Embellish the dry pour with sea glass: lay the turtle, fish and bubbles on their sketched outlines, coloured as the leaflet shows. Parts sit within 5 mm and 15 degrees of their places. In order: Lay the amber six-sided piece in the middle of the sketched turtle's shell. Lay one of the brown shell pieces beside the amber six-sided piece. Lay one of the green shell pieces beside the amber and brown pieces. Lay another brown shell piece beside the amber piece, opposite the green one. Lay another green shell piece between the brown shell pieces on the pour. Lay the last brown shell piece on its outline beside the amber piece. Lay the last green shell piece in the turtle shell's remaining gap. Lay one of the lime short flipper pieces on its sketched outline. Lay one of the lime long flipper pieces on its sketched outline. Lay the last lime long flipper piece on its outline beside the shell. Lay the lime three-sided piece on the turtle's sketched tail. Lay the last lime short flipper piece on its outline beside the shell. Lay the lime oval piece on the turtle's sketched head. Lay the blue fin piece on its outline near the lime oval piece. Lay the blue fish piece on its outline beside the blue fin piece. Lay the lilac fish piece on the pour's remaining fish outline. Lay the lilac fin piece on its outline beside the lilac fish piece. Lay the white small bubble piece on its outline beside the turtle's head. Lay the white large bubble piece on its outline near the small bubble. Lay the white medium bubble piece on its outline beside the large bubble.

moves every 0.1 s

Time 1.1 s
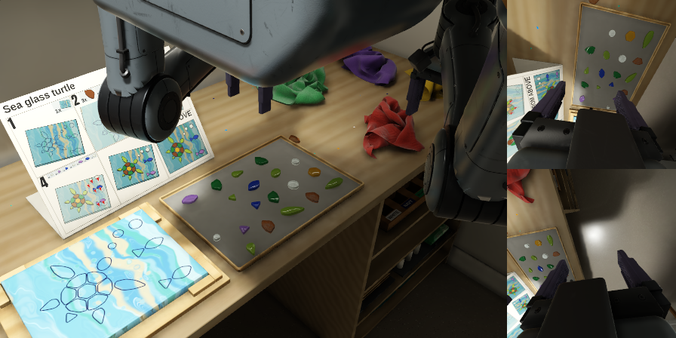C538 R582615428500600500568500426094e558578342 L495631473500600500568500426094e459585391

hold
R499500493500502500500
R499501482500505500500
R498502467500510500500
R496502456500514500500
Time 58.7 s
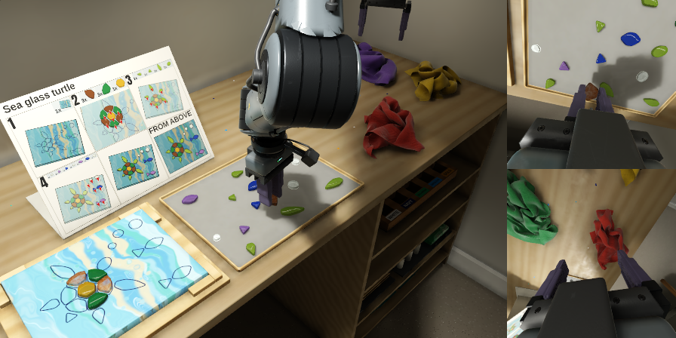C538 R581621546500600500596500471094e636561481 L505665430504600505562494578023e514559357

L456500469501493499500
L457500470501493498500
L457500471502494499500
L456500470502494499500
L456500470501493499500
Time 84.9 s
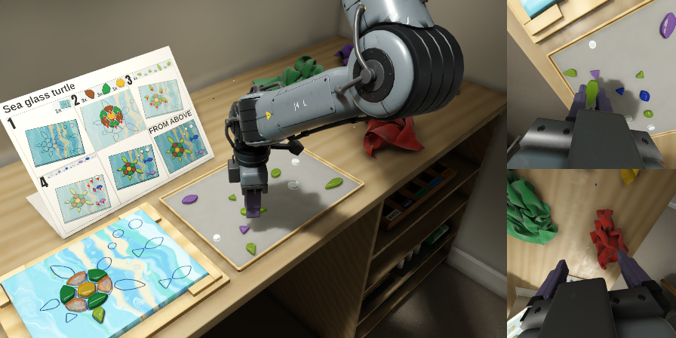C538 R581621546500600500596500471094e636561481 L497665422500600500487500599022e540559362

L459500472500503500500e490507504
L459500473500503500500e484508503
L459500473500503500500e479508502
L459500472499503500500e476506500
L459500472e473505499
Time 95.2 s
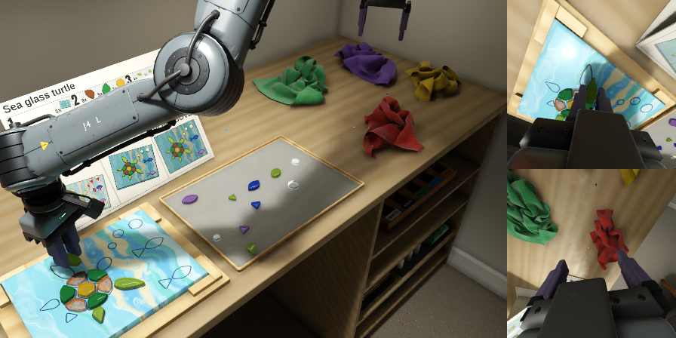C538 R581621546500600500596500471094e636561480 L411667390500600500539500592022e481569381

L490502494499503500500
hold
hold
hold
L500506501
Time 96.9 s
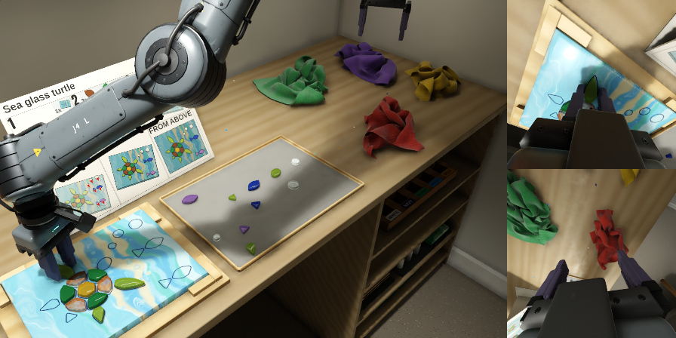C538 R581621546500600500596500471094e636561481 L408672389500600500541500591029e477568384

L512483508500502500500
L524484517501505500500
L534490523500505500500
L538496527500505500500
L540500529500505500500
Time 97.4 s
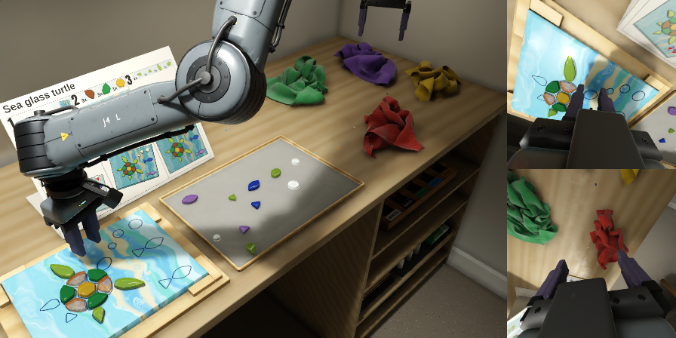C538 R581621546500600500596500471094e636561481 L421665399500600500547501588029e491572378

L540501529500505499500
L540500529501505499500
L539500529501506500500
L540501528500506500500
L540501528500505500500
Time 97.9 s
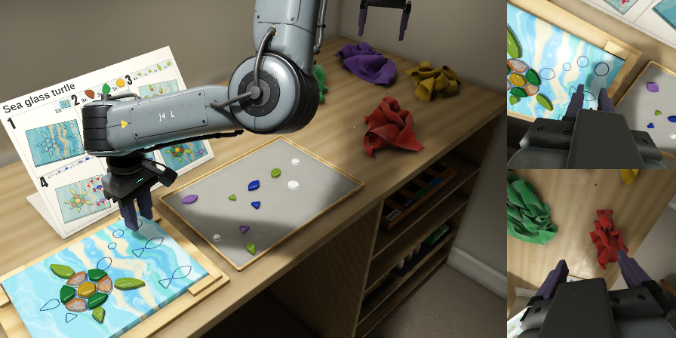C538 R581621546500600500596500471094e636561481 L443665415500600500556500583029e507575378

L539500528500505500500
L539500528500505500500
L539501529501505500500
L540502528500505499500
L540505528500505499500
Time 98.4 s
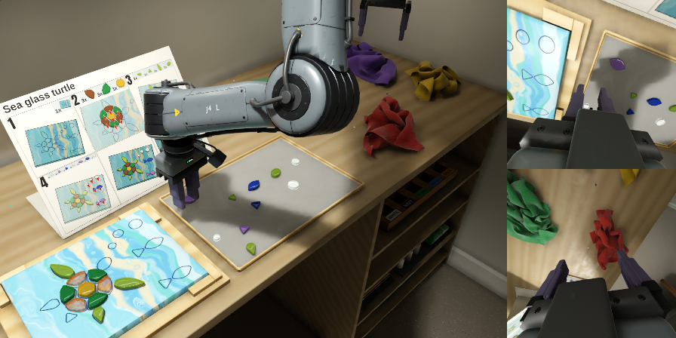C538 R581621546500600500596500471094e636561481 L462666430500600500563500577029e519575377

L538508528501505500500
L538512526500505500500
L536514525500505500500
L528512521500504500500
L519508513500503500500
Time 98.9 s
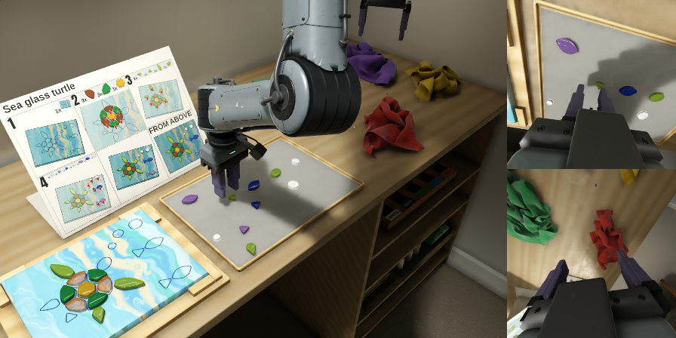C538 R581621546500600500596500471094e636561481 L484672446500600499571500571029e518574377

L509504507
hold
L500500500
hold
L500501500
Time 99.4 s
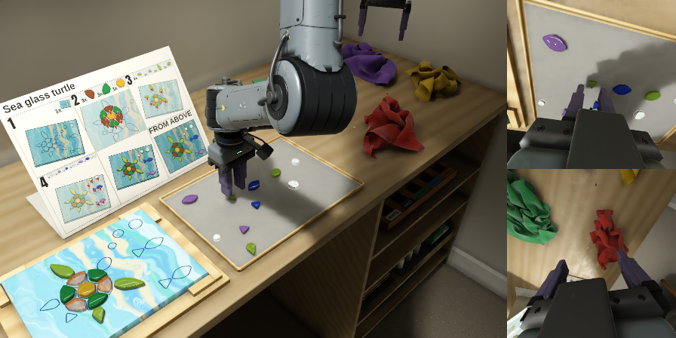C538 R581621546500600500596500471094e636561481 L486673448500600500572500570029e517575377

L499508500500503500500
L499515500500505500500
L500514500500504500500
L500510500500502500478
L500506500
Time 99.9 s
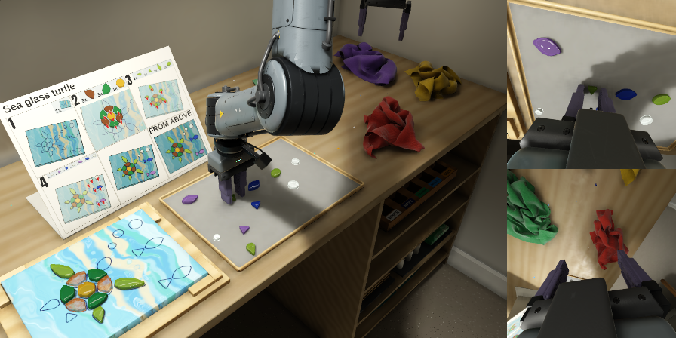C538 R581621546500600500596500471094e636561481 L486678448500600500575500566029e514575379

L500502500
hold
hold
hold
hold
L500493500
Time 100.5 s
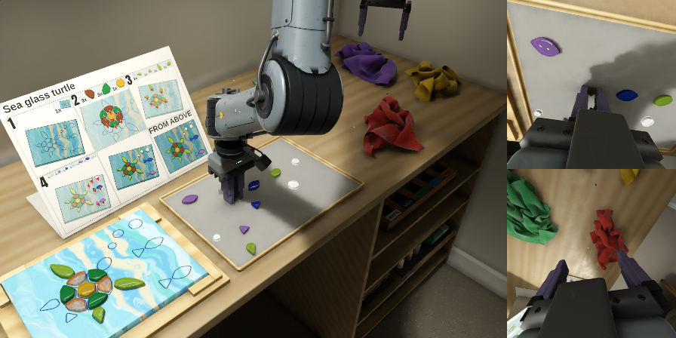C538 R581621546500600500596500471094e636561481 L486679448500600500575500566016e513576379

L499485499
L495477494500505500500
L489472487500509500500
L480476476500511500500
L474484467500512500500
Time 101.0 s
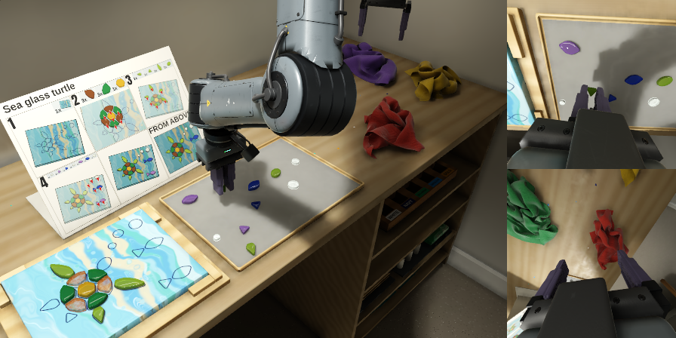C538 R581621546500600500596500471094e636561480 L481667442500600500582500557016e516572373

L470492462500512500500
L468498462500511500500
L468500462500511500500
L468500462500511500500
L468500461500511500500
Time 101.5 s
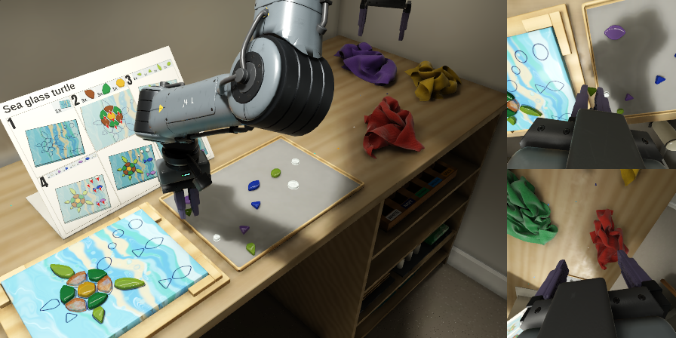C538 R581621546500600500596500471094e636561480 L465665421500600500593500537016e507564363

L468500461500512500500
L468500462499512500500
L468500462499511500500
L469500462500511500500
L468500461500511500500
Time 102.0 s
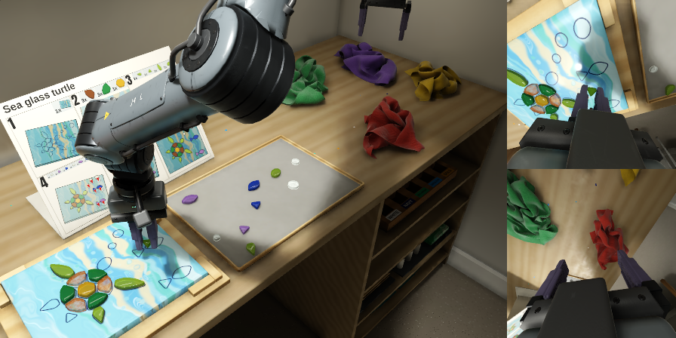C538 R581621546500600500596500471094e636561481 L446666396500600500599500513016e495555356

L468500461500512500500
L468500462500512500500
L468501462500511500500
L468502462500511500500
L469503462500511500500
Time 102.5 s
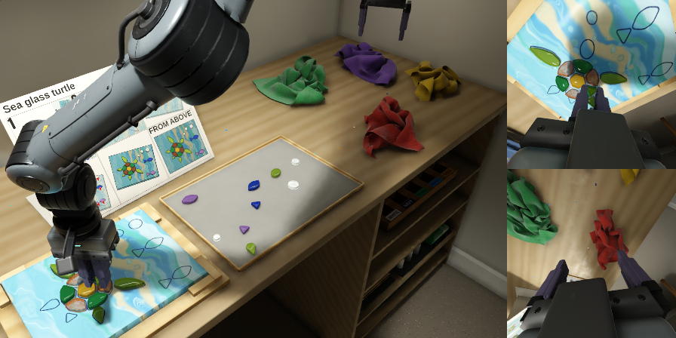C538 R581621546500600500596500471094e636561481 L429666375501600500600499491016e484549356

L470504464500511501500
L476504471499509501500
L484503480499506500500
L492501490500503500500
L498500497
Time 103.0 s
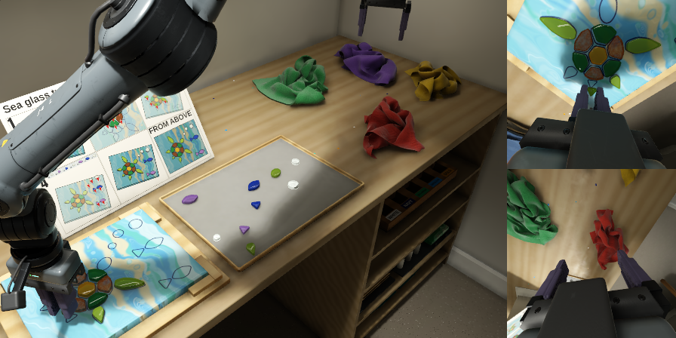C538 R581621546500600500596500471094e636561481 L420668363500600500598500479016e475549361

hold
hold
L500506500
L500512501500501500500
L501513502
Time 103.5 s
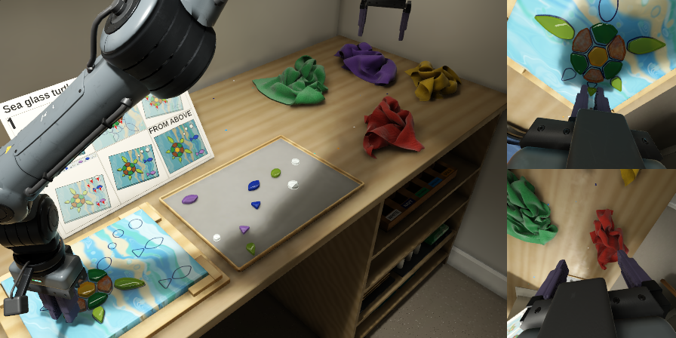C538 R581621546500600500596500471094e636561481 L420671363500600501598500478016e475551363

L500510501500500500510
L499506499499500500506
hold
L500501500
hold
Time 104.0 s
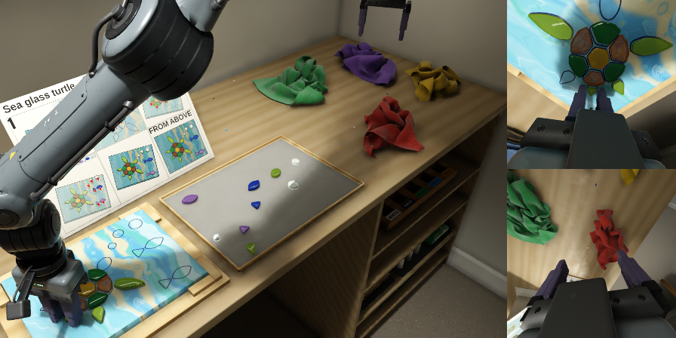C538 R581621546500600500596500471094e636561481 L420673363500600500598500478023e474553366

hold
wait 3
L500493500
L503486502500499500500
L513483507500495500500
L525484514501491500509
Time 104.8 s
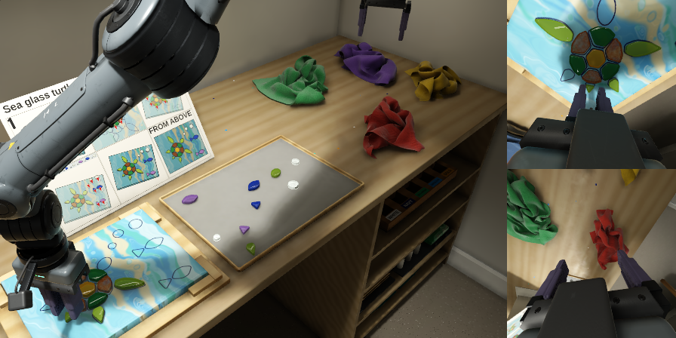C538 R581621546500600500596500471094e636561481 L422668365500600499598500482022e477549360

L536490520501490500500
L541495524500490500500e529495481
L544499526500489500500
L545500525500489500500
L544500525500490500500
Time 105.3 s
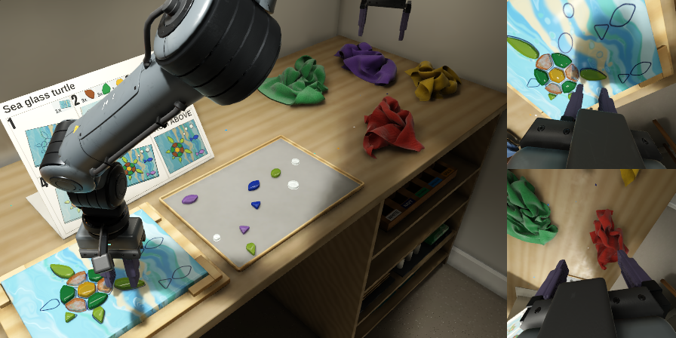C538 R581621546500600500596500471094e636561481 L444665378500600499600500502031e493546350

L544501526501490500500
L544501526501489500500
L544501525500489499500
L544501525500490499500
L544501526500490500500
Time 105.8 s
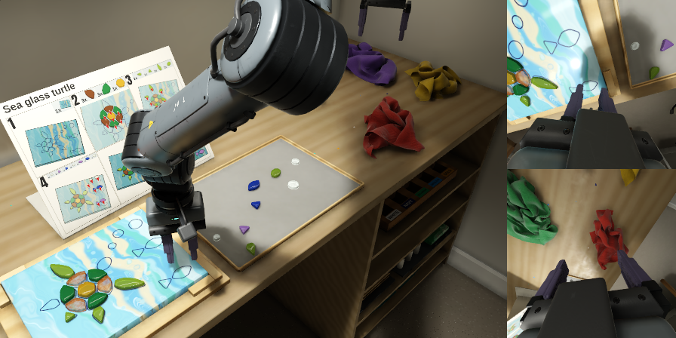C538 R581621546500600500596500471094e636561481 L468666393500600500598500522031e508548349

L544504525500490500500
L543509525501490500500
L541512524500489500500
L540514523500490500500
L531512518500492500500
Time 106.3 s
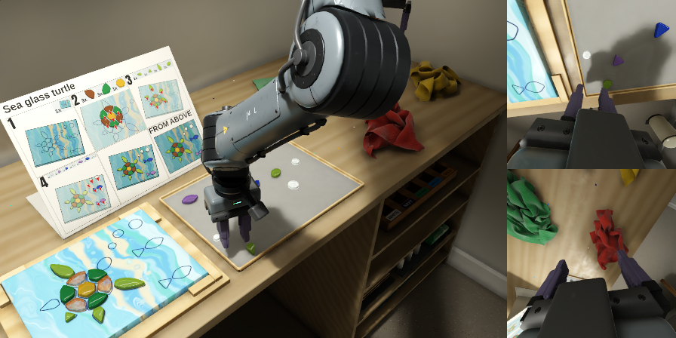C538 R581621546500600500596500471094e636561481 L491671407500600500591500541031e524553353

L521509511500494500500
L510505506
hold
hold
hold
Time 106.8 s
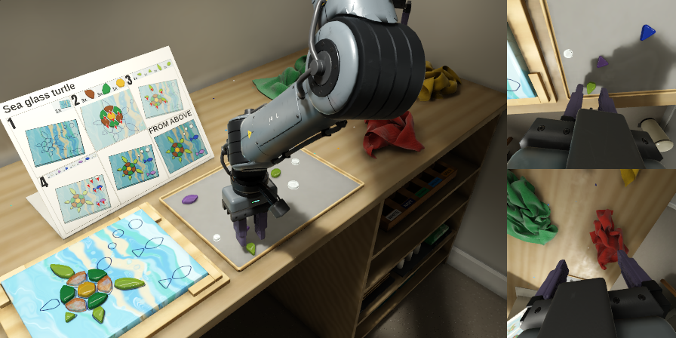C538 R581621546500600500596500471094e636561481 L497673410500600500589500546031e527555355

L500504500500504500500
L500508499500508500500
L499509499500509500500
L499509500500509500500
L500509500500506500500
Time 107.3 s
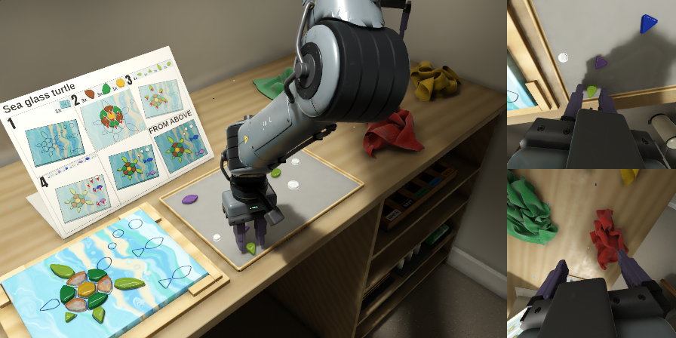C538 R581621546500600500596500471094e636561481 L497677410500600500594500534031e523556355

L500508500500502500476
L501505500500500500500
L500502500
hold
hold
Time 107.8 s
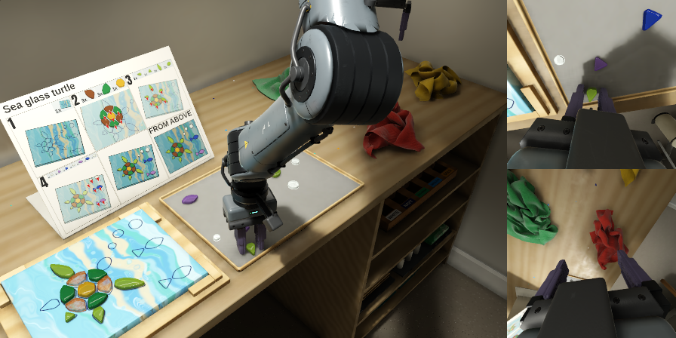C538 R581621546500600500596500471094e636561481 L497679410500600500595500532022e523557356

hold
hold
hold
hold
L500495500
L500490501
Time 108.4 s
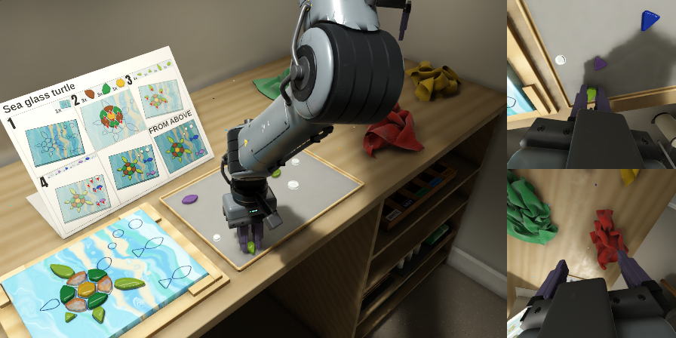C538 R581621546500600500596500471094e636561481 L496678410500600500595500532018e523557356

L497492503
L496498505
L497505505
L499509501500500500510
L500507500500500500507
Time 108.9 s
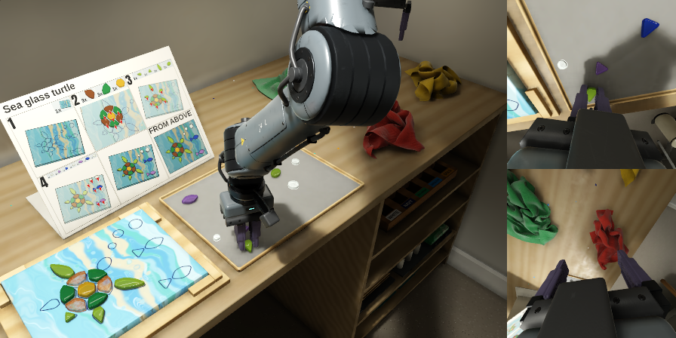C538 R581621546500600500596500471094e636561481 L495679412500600500595500532018e522558357

L500503500
hold
hold
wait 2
L500493500
L500487500
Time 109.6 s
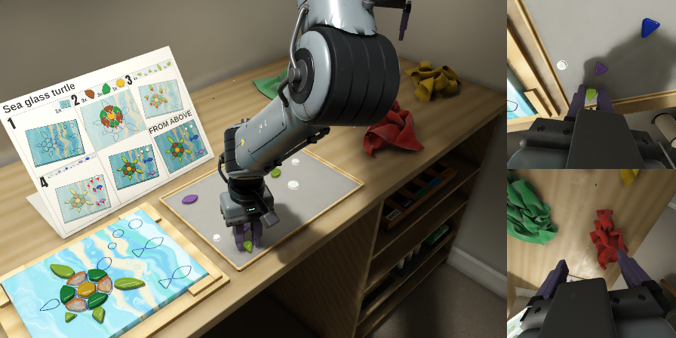C538 R581621546500600500596500471094e636561481 L495679412500600500595500532025e523558356

L501486498
L501488497
L501493497
hold
L500500500
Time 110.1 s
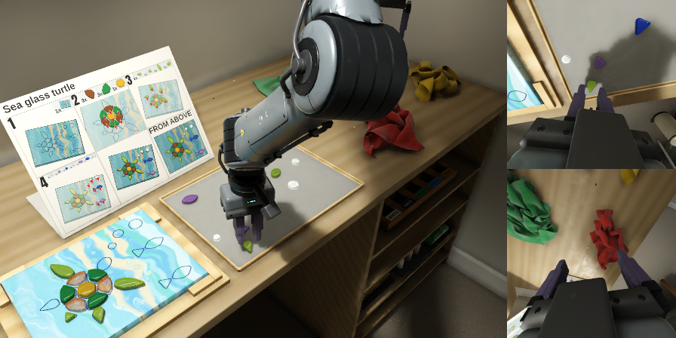C538 R581621546500600500596500471094e636561481 L496673411500600500595500532025e523555354

hold
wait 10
L500500500500499500506
hold
L500500499500498500500
hold
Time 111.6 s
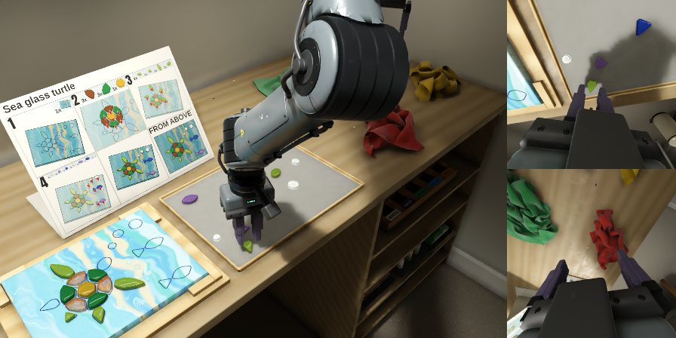C538 R581621546500600500596500471094e636561481 L495673411500600500594500533025e523555354

L499500500
hold
hold
hold
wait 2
L501508500500501500500
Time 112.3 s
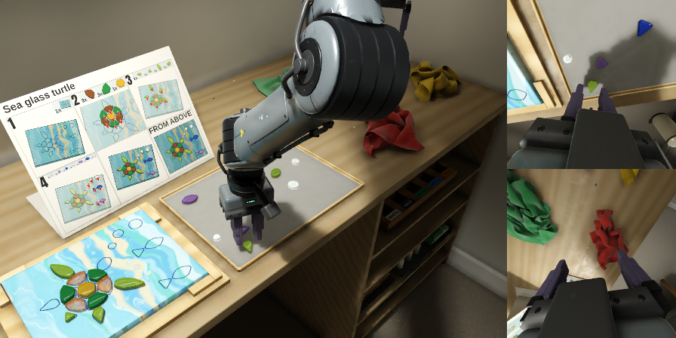C538 R581621546500600500596500471094e636561481 L495673411500600500594500534031e523555354

L501515500500502500500
L500514501500502500500
L499510501
hold
L501501500
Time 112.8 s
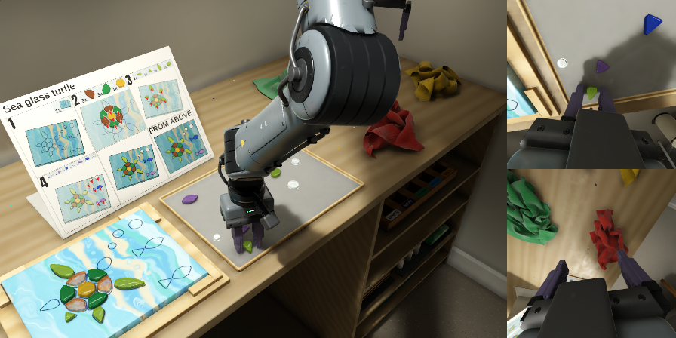C538 R581621546500600500596500471094e636561481 L495679411500600500595500532031e522558356

L500500500500500500476
L500501500
hold
hold
hold
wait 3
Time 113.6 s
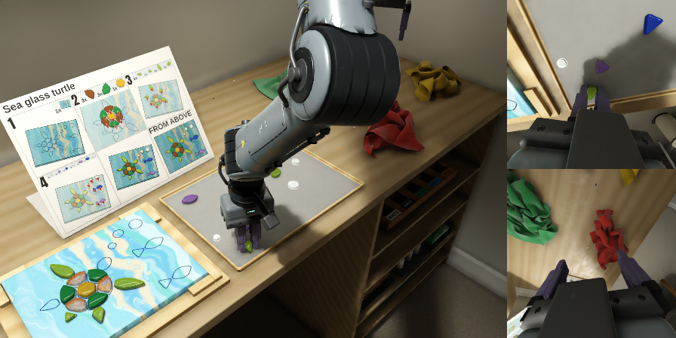C538 R581621546500600500596500471094e636561481 L495679411500600500595500532018e522558357

L500493499
L499485499500501500500
L492477497500507500500
L484472494500514500500
L472475488500517500500
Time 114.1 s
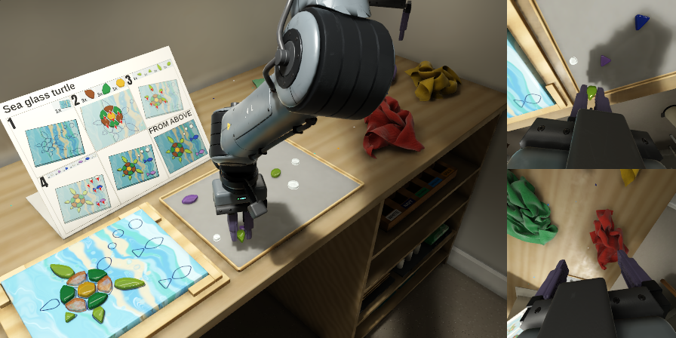C538 R581621546500600500596500471094e636561481 L490668408500600500598500518018e519552351

L462484483500517500500
L457493482500517500500
L455498481500516499500
L455500480500516499500
L455500480500517500500
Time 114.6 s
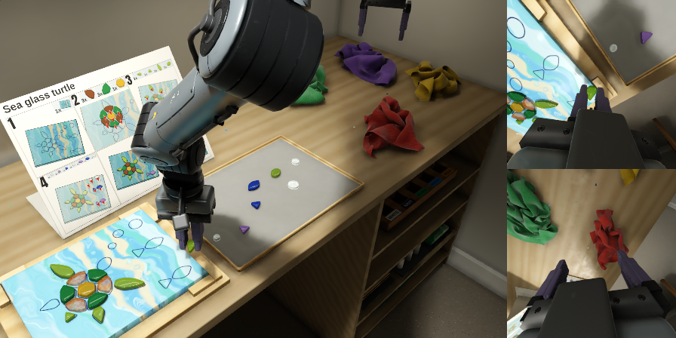C538 R581621546500600500596500471094e636561481 L467665397500600500599500486018e501547349

L456500481500517500500
L456500481500517500500
L455499480500517500500
L455499480500517500500
L455500481500516500500
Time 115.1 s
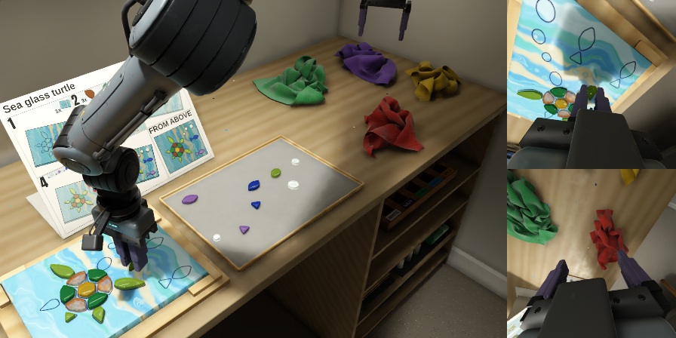C538 R581621546500600500596500471094e636561481 L442665386500600500589500455018e486544351

L455501481500516501500
L456501480500517501500
L456502480500517500500
L455503481499517500500
L457504482499516500500
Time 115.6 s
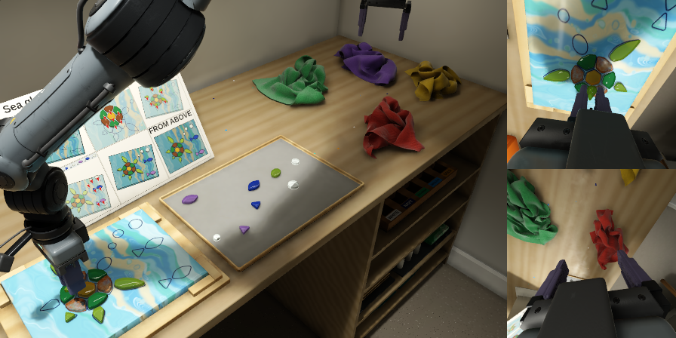C538 R581621546500600500596500471094e636561481 L418667374500600500570500429018e473546361

L466504485500513500500
L477503490500509501500
L488502494499505501500
hold
hold
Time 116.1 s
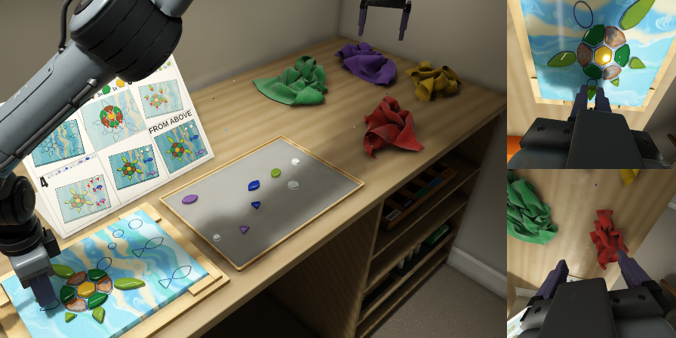C538 R581621546500600500596500471094e636561481 L409668370500600500561500421018e465549370

hold
L500506500
L500511500
L501512501
L500510500500500500510
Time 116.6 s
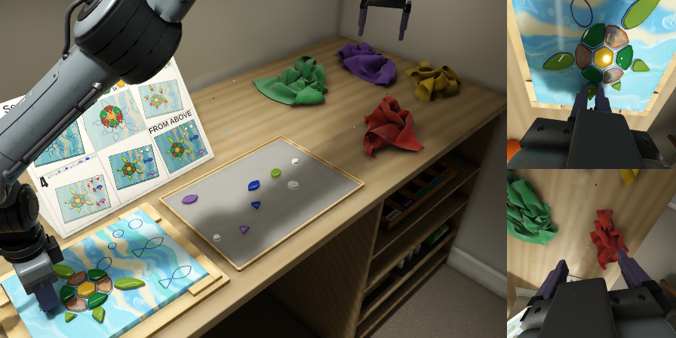C538 R581621546500600500596500471094e636561481 L409672370500600500561500421018e464552374

L500506500500500500507
L500503500
hold
hold
hold
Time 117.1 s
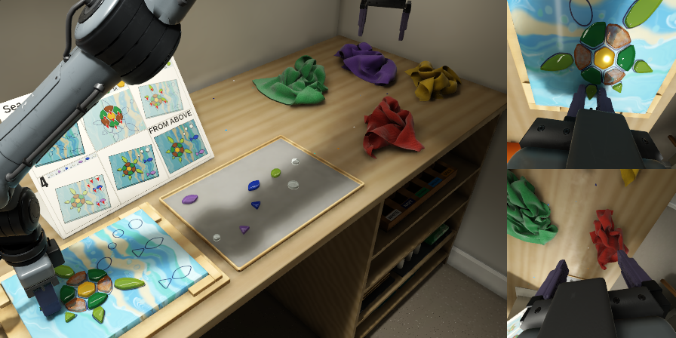C538 R581621546500600500596500471094e636561481 L409673370500600500561500421025e463553376

L500500500
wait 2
L500493500
L502486502
L510483509500498500500
L521484520500496500511
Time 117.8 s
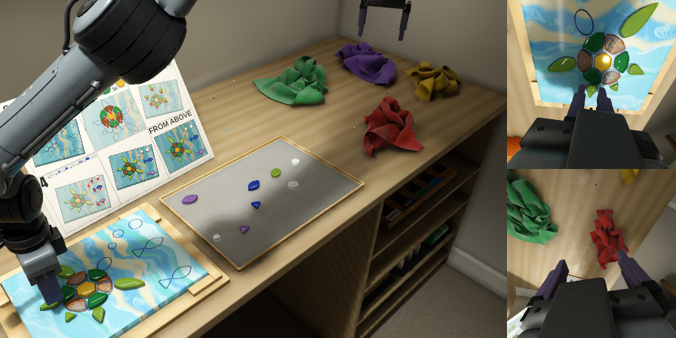C538 R581621546500600500596500471094e636561481 L412668373500600500563500422025e466549369

L530490528500495500500e519491474
L534495533501495500500e519496481
L537499535501495499500
L536500535500495499500
L536501535500495500500
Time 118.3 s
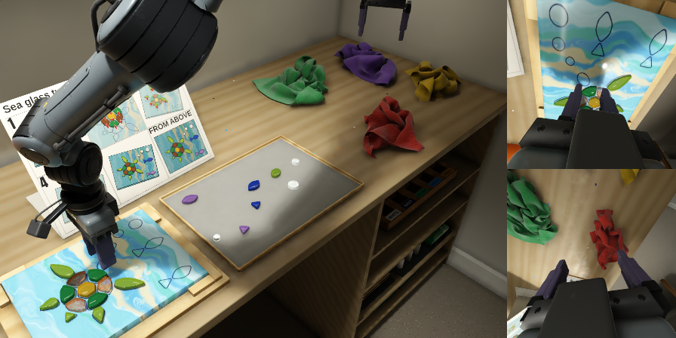C538 R581621546500600500596500471094e636561481 L431665392500600500570500429036e476547359

L537501534501495500500
L536500533501495500500
L535500534500495500500
L536500535500495499500
L537500534500495499500
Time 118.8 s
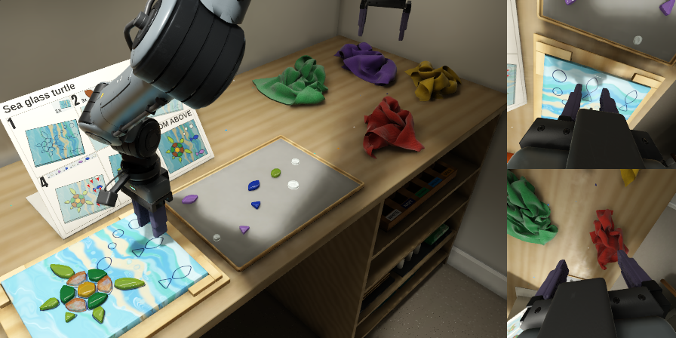C538 R581621546500600500596500471094e636561481 L450665411500600500577500436036e483551358

L536500534500495500500e517517506
L536501534500495500500
L536501535500495500500
L536500535500495500500
L536500534500495500500
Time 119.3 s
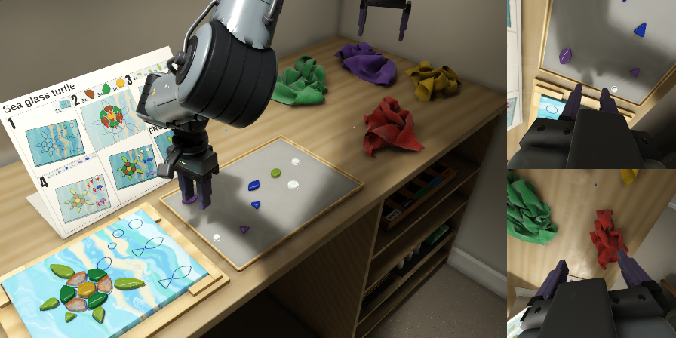C538 R581621546500600500596500471094e636561481 L470665431500600500583500444036e492561364

L536500534500495500500
L536500534500495500500
L536500534501495500500
L536501533500495500500
L536501533500495500500
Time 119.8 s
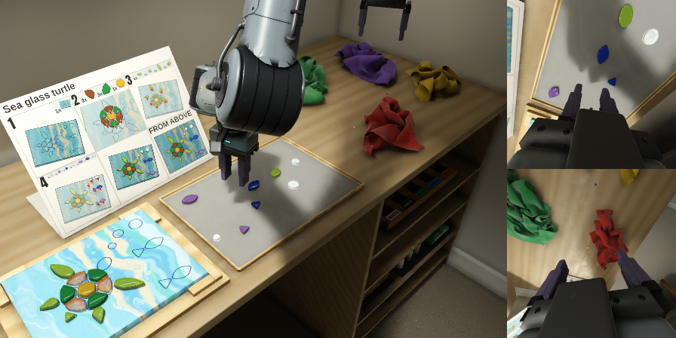C538 R581621546500600500596500471094e636561481 L489666450500600500588500453036e501571373

L536504535500495500500
L535508534500495500500
L535512533500495500500
L533514531501495500500
L526512524501496500500
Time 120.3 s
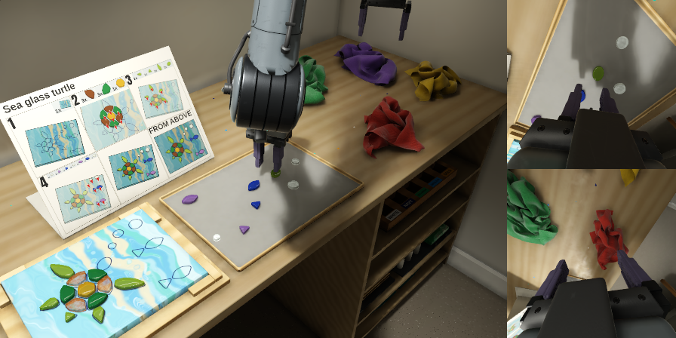C538 R581621546500600500596500471094e636561481 L506671468500600500592500461036e504578386

L517508516
L508504508500499500500
hold
hold
L500500499
L501501500
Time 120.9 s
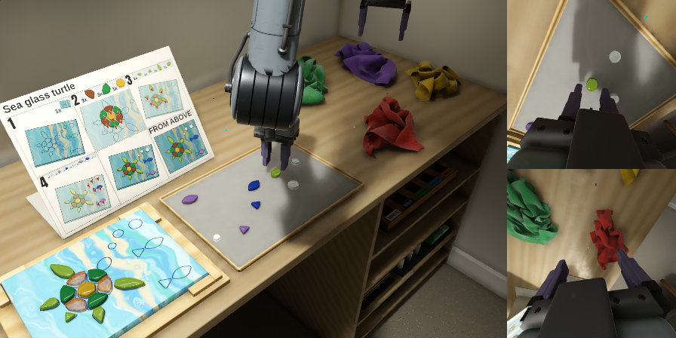C538 R581621546500600500596500471094e636561481 L511673472500600500593500463036e504580391

L501508501500504500500
L501515501500508500500
L500514501500506500500
L500510500500502500473
L500506500
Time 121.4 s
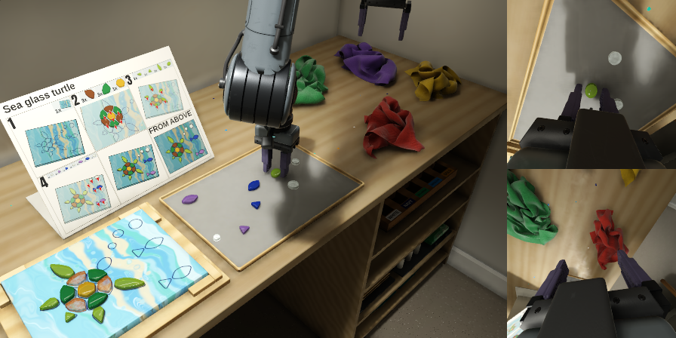C538 R581621546500600500596500471094e636561481 L511678472500600500590500456036e501581394

L500502501
hold
hold
hold
hold
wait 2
